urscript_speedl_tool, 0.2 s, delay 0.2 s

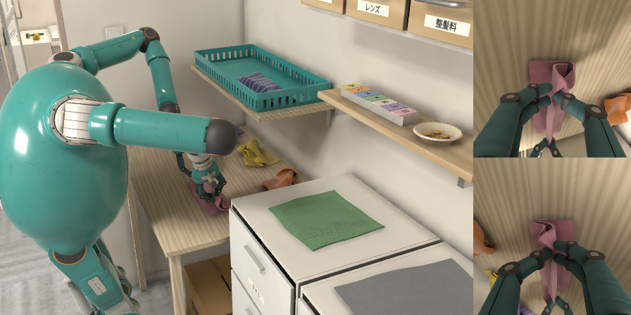R -95 809 1398, 17 94 31, -89 28 -37, 0, tips 0 -8 144, 12 9 146, -12 8 145. L -164 809 1562, 34 93 -10, 88 -28 38, 0, tips 0 9 144, 12 -8 145, -12 -8 145. Base. Camera 868, -1 43 90, 100 3 0

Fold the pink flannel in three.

speedl(in_tool([0.005, 0.044, 0.025, 0.19, -0.06, -0.07]), a=5) # right
rq_move(255) # right
set_thumb([0.000, 0.000, 0.000]) # right
set_index([0.000, 0.000, 0.000]) # right
set_middle([0.000, 0.000, 0.000]) # right
speedl(in_tool([0.007, -0.048, 0.026, -0.15, -0.02, 0.03]), a=5) # left
rq_move(255) # left
set_thumb([0.000, 0.000, 0.000]) # left
set_index([0.000, 0.000, 0.000]) # left
set_middle([0.000, 0.000, 0.000]) # left
set_base([0.000, 0.000, 0.00])
